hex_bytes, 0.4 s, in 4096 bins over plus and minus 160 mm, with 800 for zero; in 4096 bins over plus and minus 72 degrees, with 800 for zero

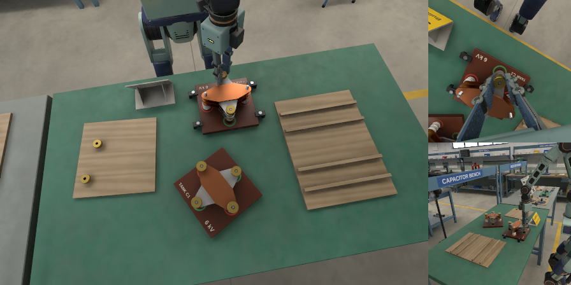R 12 499 408, 0 100 0, 60 0 80, 26. Base. Camera 602, -3 94 33, 100 3 0

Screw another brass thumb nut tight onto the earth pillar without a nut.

7F48027FC80C7FEA28FFF800800800
